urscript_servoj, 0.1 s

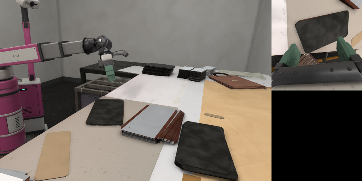R joints -49 100 110 111 -23 -77 -19, 524 576 138, 53 4 -85, 79 -37 48, 94. Camera 1484 242 377, -86 43 -29, 43 90 4
servoj([-0.8621, 1.7510, 0.110, 0.111, -0.3978, -1.3516, -0.3266])
rq_move(0)

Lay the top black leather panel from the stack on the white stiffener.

servoj([-0.8610, 1.7504, 0.110, 0.111, -0.3988, -1.3502, -0.3270])
